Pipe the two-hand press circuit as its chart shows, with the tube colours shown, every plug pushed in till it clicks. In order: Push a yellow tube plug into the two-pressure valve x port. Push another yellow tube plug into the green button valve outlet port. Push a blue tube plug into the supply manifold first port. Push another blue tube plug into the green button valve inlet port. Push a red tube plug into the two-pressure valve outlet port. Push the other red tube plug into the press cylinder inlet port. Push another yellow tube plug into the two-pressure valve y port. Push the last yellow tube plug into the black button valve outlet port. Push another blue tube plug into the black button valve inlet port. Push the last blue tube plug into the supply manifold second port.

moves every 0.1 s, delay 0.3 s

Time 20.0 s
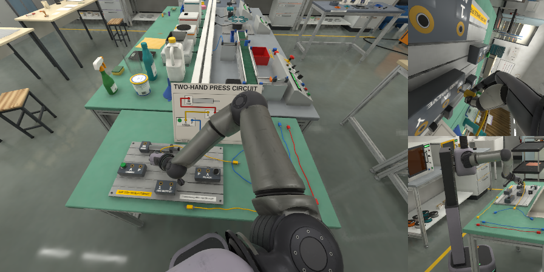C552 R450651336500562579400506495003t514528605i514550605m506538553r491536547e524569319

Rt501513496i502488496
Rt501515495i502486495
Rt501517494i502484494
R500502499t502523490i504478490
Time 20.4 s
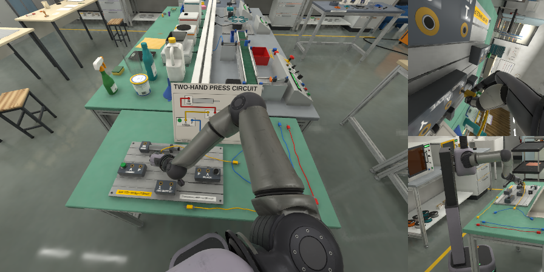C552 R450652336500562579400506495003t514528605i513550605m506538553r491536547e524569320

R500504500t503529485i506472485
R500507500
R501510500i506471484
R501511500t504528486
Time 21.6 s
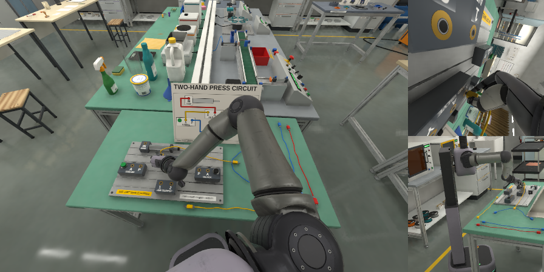C552 R450655336499561579400505494001t509531604i513551605m506538553r491536547e523572320

hold
hold
R501502500t504519492i504479491
R499500500t501505499i501495499
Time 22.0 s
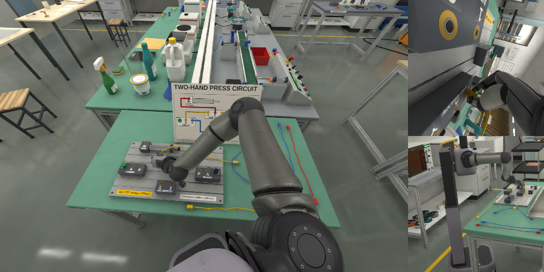C552 R450656336499561579400505494001t510531604i513551605m506538553r491536547e524573320

R498499500t500499500i500501500
R498498499t500498500i500502500
R498497498t501497500i500503500
R498496495t501494500i500505500m500500501r500500501
R499495491t502484500i500513500m500498503r500499504
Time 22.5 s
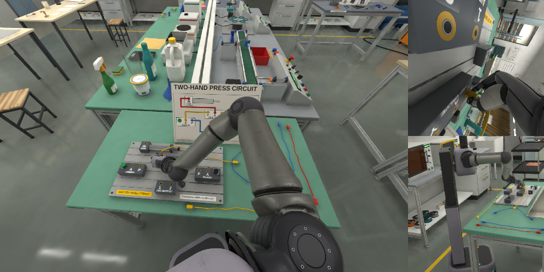C552 R450655336499562579400506495004t510529604i513553606m506538553r491536547e523573320

R500493487t502484500m500497505r500497505
R502489485499502500500t502489500m500499506r500498506
R504485484498505499500t501496500m500500505
R507481483496510498500m500501504r500500503
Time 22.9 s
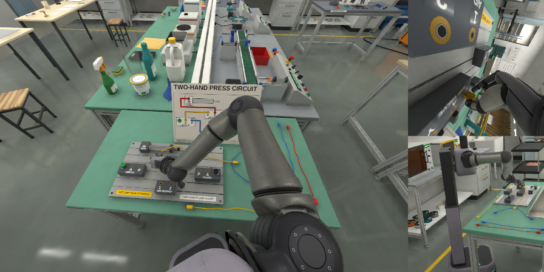C552 R450654334500562579400506495018t511519604i513562606m506537555r491536549e523571320

R512479484494515498500m500501503r500500502e500486498
R516479486492519497500e504486499
R520480490491521497500
R523482493491521498500
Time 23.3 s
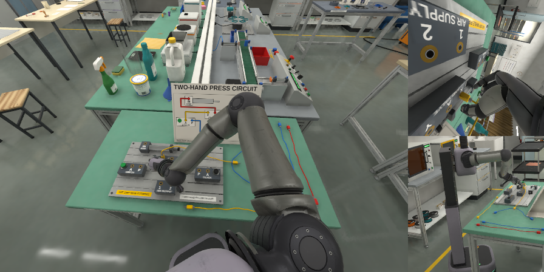C552 R452649329506564576400507502027t513512604i513567606m506536561r491534554e523567319

R525485497491521499500
R527488500491521499500
R528489503491521500500
R530492505492522501500e525497500
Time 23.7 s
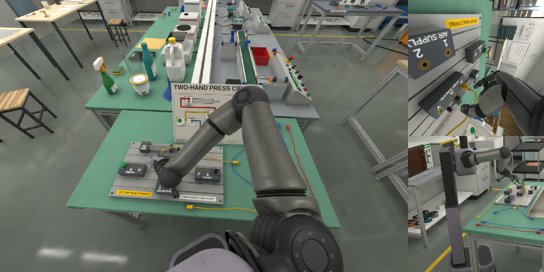C552 R459643325525572565404511525028t513512604i513567606m506537562r491534555e526563319

R532493507493522502500
R534496509494522502500
R536498510494522502500
R537500511495522503500
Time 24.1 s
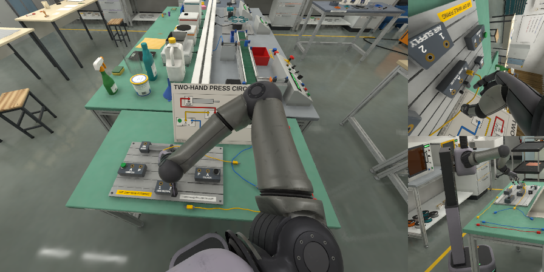C552 R470640326539578549413514547028t513512604i513567606m506537562r491534555e534561318

R538501511496522503500e532505495
R539504512498522503500e531508494
R541506512499523503500e532509493
R542508511500523503500e532509492
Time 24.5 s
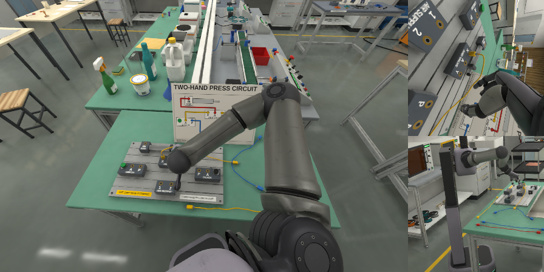C552 R483639329547582532428515567028t513512604i513567606m506537562r491534555e544561317

R543508511501523504500e533510490
R544511510502522504500
R545513508503522503500
R545514506504522503500
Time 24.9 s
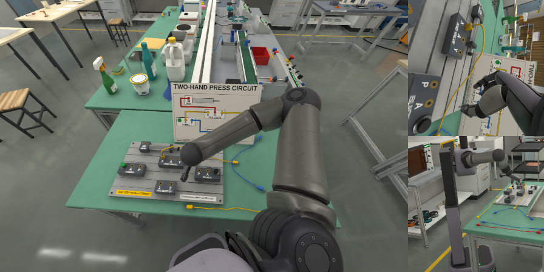C552 R497641333550585517448514584028t513512604i513567606m506537562r491534555e555564314

R544515505504522502500
R544518502505522502500
R543519500505522501500
R539520498505520501500
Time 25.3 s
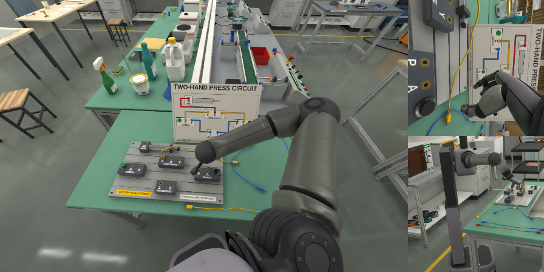C552 R513646336549587507471509595028t513512604i513567606m506537562r491534555e565568310

R534520496505518500500
R525518495504514500500
R516515496503510499500e503510499
R508510497
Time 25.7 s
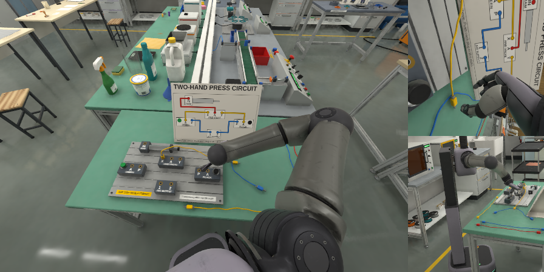C552 R527653336549587499496503600028t513512604i513567606m506537562r491534555e571572306

hold
hold
hold
R498507502500500503500t500504500i500496500
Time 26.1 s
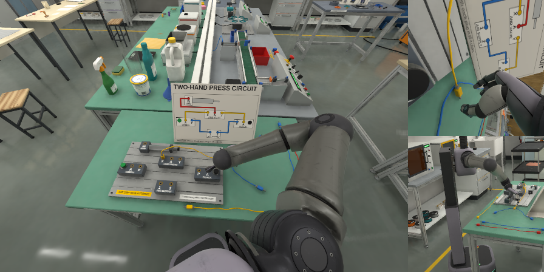C552 R533658334549587496508500600028t513512604i513567606m506537562r491534555e572575306

R497515504500501504500t500505500i500495500
R497520504500501504500t500505500i500495500
R497520503t500504500i500494500
R498515502t500504500i500494500
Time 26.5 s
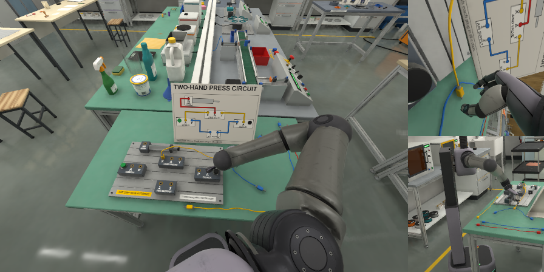C552 R533661335547588496508500600024t513514604i513564606m506537562r491534555e571576306

R499509501t500504500i500494500
Rt500504500i500493500
Rt500504500i500494500
R499500499t500504500i501493500
